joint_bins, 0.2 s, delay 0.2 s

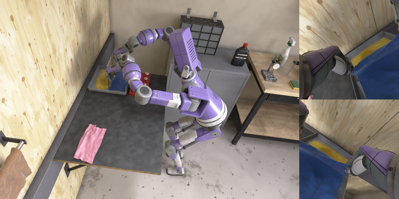R joints -12 136 49 94 89 -52 51, 636 -233 1026, 8 0 -100, 100 -3 8, 0, tips 15 38 125, 23 49 125, 4 48 126, -12 47 122. L joints 131 12 -78 79 57 -86 63, 644 -34 1014, 8 0 -100, -100 3 -8, 0, tips 14 -38 125, 22 -49 125, 4 -51 126, -12 -47 122. Torso joints 317. Base. Camera 358 1168 1980, -1 -73 -69, -99 -8 9

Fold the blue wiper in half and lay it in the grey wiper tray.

128 125 126 134 132 124 127 1 128 128 128 128 128 128 128 128 128 128 128 128 125 129 128 134 134 123 132 0 128 128 128 128 128 128 128 128 128 128 128 128 129 128 128 128
